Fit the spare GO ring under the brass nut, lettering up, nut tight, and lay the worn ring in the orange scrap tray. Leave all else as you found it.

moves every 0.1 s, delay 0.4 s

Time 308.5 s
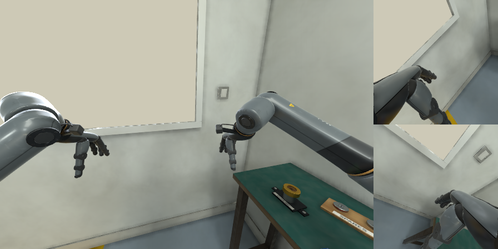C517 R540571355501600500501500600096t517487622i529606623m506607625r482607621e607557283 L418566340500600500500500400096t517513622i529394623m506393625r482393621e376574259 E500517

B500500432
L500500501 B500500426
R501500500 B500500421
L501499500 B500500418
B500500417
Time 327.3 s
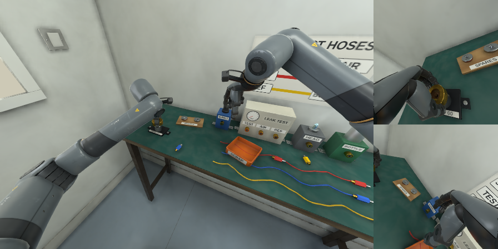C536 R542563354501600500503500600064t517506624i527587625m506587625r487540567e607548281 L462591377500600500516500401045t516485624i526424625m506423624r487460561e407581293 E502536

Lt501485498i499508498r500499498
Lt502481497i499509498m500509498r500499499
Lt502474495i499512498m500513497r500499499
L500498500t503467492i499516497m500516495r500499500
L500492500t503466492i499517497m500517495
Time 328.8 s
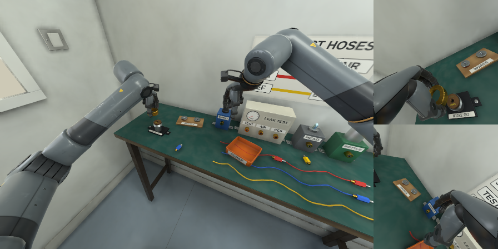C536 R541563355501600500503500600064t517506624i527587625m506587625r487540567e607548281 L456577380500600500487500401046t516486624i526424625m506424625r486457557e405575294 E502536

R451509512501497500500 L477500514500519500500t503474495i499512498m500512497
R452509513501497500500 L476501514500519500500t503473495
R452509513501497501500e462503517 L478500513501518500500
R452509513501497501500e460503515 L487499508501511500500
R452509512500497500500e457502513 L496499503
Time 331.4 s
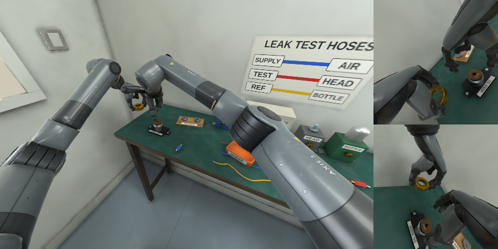C536 R462579377500600500486500599064t517506624i527587625m506587625r487540567e539547304 L436578392500600500436500423046t517486624i526424625m506424625r486457557e404567296 E502536

R501524499
R501520500
R500517500
R500512500
R500505499
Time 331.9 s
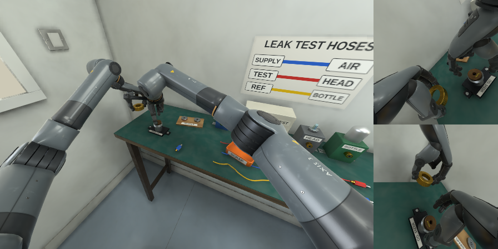C536 R462587376500600500486500599064t517506624i527587625m506587625r487540567e540550304 L436578392500600500436500423046t517486624i526424625m506424625r486457557e404567296 E502536

hold
hold
hold
R500500500
Rt500503500i500498500m500497500
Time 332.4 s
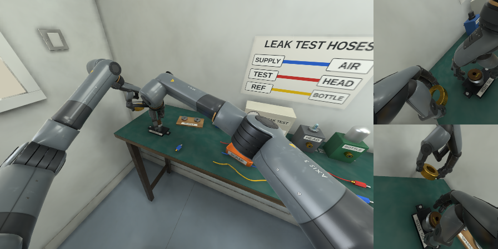C536 R462593376500600500486500599064t517506624i527587625m506587625r487540567e541553305 L436578392500600500436500423046t517486624i526424625m506424625r486457557e404567296 E502536

Rt500509500i499492500m500492500
Rt500512500i499489500m500488500
Rt500512500i499489500m500488500
Rt500510500i499488500m500488500
Rt500509500i499488500m500501500
Rt500502500i500498499m500499499
Rt501505499i500496499m500495498r500500499
Rt501512497i499492498m500489497r500500497
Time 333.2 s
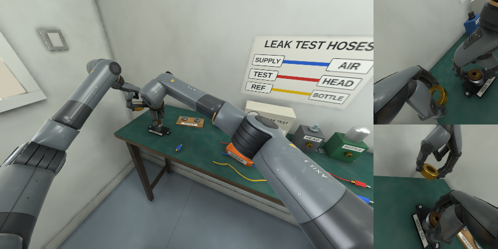C536 R462593376500600500486500599043t517517624i526577625m506577625r487540567e541553305 L436578392500600500436500423046t517486624i526424625m506424625r486457557e404567296 E502536

Rt502517496i499488498m500487497
Rr500500497
Rt501518496i499488498m500487497r500500497
Rr500500497
Rr500500497
Ri499488497r500500497
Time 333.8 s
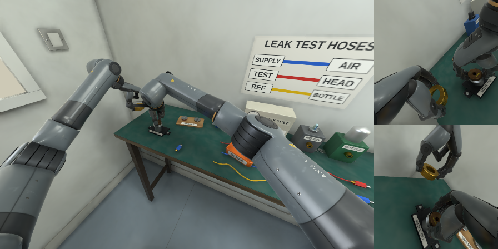C536 R462593376500600500486500599036t517522623i526573625m506575625r487540564e541553305 L436578392500600500436500423046t517486624i526424625m506424625r486457557e405567296 E502536

hold
R502498499r500501498
R503497499
R503496499
R502495499r500501499
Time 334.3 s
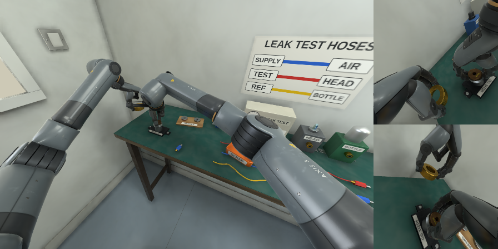C536 R462593376500600500486500599036t517522623i526573625m506574625r487541560e541553305 L436578392500600500436500423046t517486624i526424625m506424625r486457557e405567296 E502536

R502494499
R502493498e500502501
R503492499 L502498499
R501497498 L501498499
R500497499
R500496499
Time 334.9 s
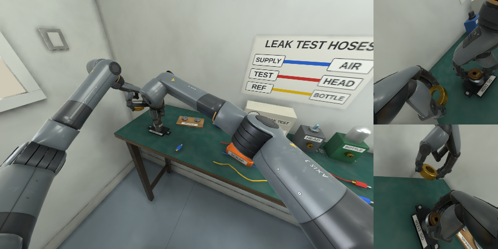C536 R462593376500600500486500599035t517521624i526572625m506574625r487542557e541553304 L436579392500600500436500423046t517486624i526424625m506424625r486457557e405567295 E502536

R501495499
R501495499
R500496500
R500495500
R500488499
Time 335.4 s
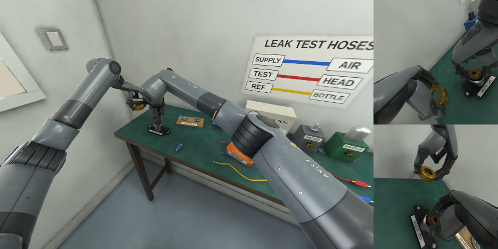C536 R463590376500600500486500599030t516524623i526570624m506571625r487542557e541553305 L436578392500600500436500423046t517486624i526424625m506424625r486457557e405567296 E502536

R503480498
R516477493
R531480487t503516496m500492497r500501499
R544488483 Lt501476496
R550496480
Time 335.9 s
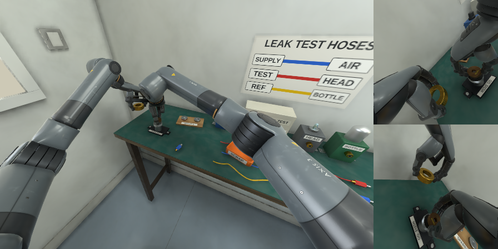C536 R463587376500600500486500599030t516524623i526570624m506571625r487542557e541551305 L436578392500600500436500423046t517486624i526424625m506424625r486457557e405567296 E502536

R552500479499501500500e555510494
R551500479e552511490
R551500479499501500500
R552500479
R553500479
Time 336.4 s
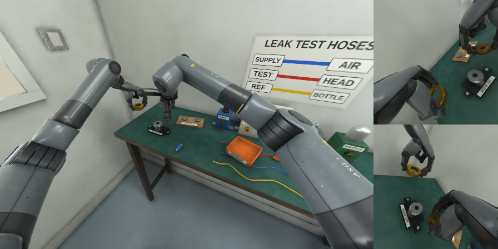C536 R479579370500600501486499599030t517524623i526570624m506570624r486543556e561550305 L436578392500600500436500423046t516486624i526424625m506424625r486457557e404567296 E502536

R552500479
R552500479499501500500
R552500479
R552500479e540502464
R551500479
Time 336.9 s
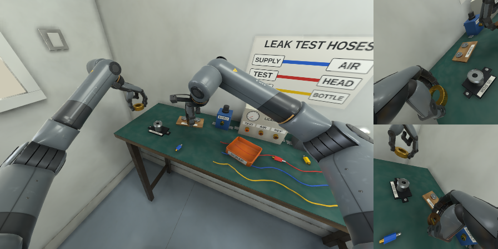C536 R504579360500600501488499599030t517524623i526570624m506570624r486543556e588554297 L436578392500600500436500423046t516486624i526425625m506424625r486457557e405567296 E502536

R552500479500501500500 Lt503475496i499511498
R551500480
R551502480
R548507481499501500500t500516496
R533518486
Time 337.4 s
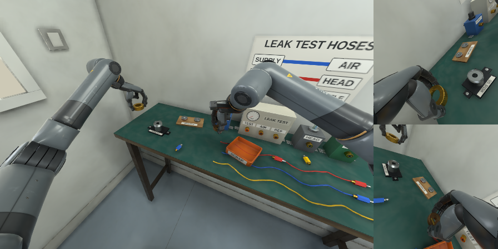C536 R531579348500600500488500599030t517524623i526570624m506570624r486543556e610555278 L436578392500600500436500423046t516486624i526425625m506424625r486457557e405567296 E502536

R517527493
R506521498
hold
hold
hold
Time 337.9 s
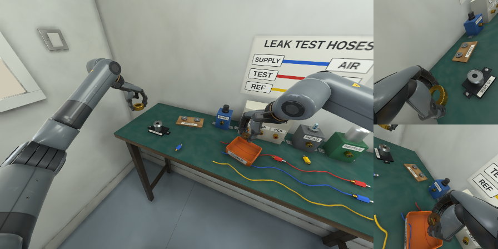C536 R558583338500600500490500599030t516524623i526570624m506571624r486543556e623547251 L436578392500600500436500423046t516486624i526424625m506424625r486457557e404567296 E502536

hold
R501511500
R500521500
R500524500
R500520500
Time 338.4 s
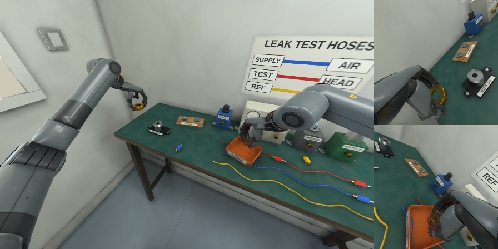C536 R560588337500600500490500599030t516524623i526570624m506571624r486543556e624547249 L436578392500600500436500423046t516486624i526424625m506424625r486457557e405567296 E502536

R500516500
R500511500
R500508499t503516496m500492498
R500507499
R500504500
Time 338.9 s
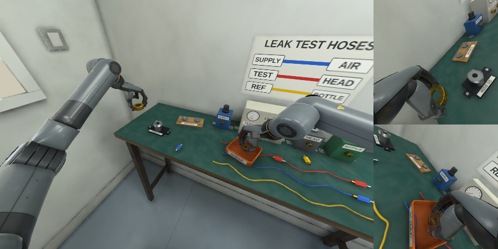C536 R560598337500600499490501599030t516524623i526570624m506571624r486543556e624550248 L436578392500600500436500423046t516486624i526424625m506424625r486457557e404567296 E502536

hold
hold
Rt501512497i500494499m500494499
Rt500504499i500498499m500498499
R500500500t500499500i500501500m500501500
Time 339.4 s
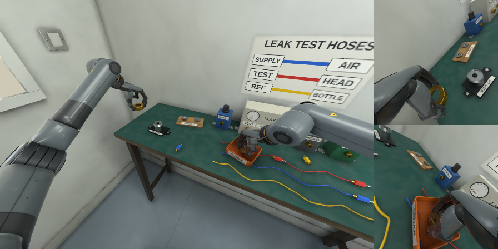C536 R560602337500600500490500599030t517524623i526570624m506571624r486543556e624551249 L436578392500600500436500423046t516486624i526424625m506424625r486457557e405567296 E502536

Rt500499500i500501500m500502500
R500499499t500498500i500502500m500502500
R500498499t500498500i500502500m500503500
R500492500t500494500i501506500m500506500r500499502
R500484500t500491500i501509500m500509500r500499505 Lt503475495i499512498
R500477500r500499505
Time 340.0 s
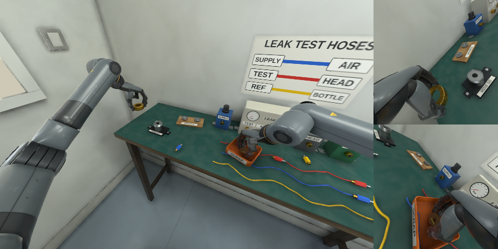C536 R560602337500600500490500599034t517522623i526572624m506572624r486543556e624551249 L436578392500600500436500423046t516486624i526424625m506424625r486457557e405567296 E502536

R499473501r500499505
R493469508500501499500r500499505
R484468518r500499504
R475479531500501500500r500499503
R468493539r500499502
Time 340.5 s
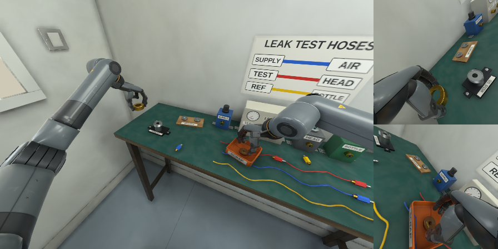C536 R560594337500600500490500599052t516513623i527581624m506581625r487542561e624549248 L436578392500600500436500423046t517486624i526424625m506424625r486457557e405567296 E502536

R464499542500501500500
R463500542 Lt502476496
R464500541501501500500
R465500542501501500500
R465500542501501500500
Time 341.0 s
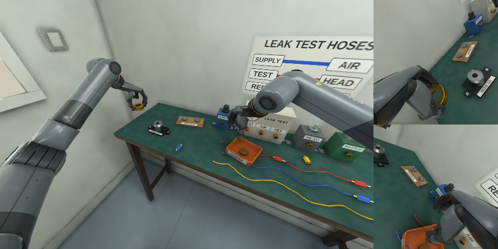C536 R548584351500600499492501600053t516512623i527581624m506582625r487540566e617555267 L436578392500600500436500423046t517486624i526424625m506424625r486457557e404567296 E502536

R465501543501501500500
R465501543
R466503541502501500500
R473509533
R481516524
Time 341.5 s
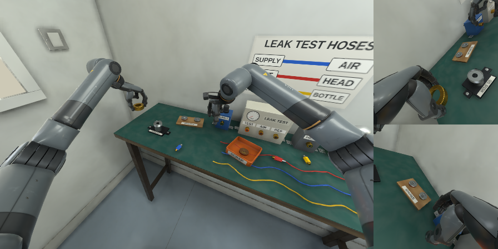C536 R531584371500600499493501600053t516512623i527581624m506582625r487540567e597558291 L436578392500600500436500423046t517486624i526424625m506424625r486457557e404567296 E502536

R492513513
hold
hold
hold
R500500500500500500500
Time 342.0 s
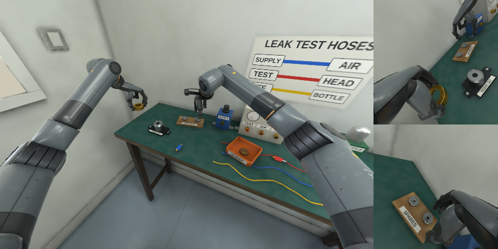C536 R515588391500600499494501600053t516512623i527581624m506582625r487540567e576556302 L436578392500600500436500423046t517486624i526424625m506424625r486457557e405567296 E502536

hold
R500504504
R500513511
R499519513
R499520509
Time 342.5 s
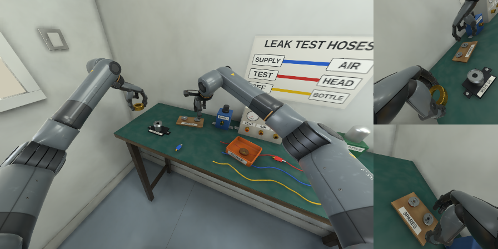C536 R515589391500600500494500600053t516512623i527581624m506582625r487540567e575557302 L436578392500600500436500423046t517486624i526424625m506424625r486457557e405567296 E502536

R500517504
R501513501
R500509500
R500508499
R500506499
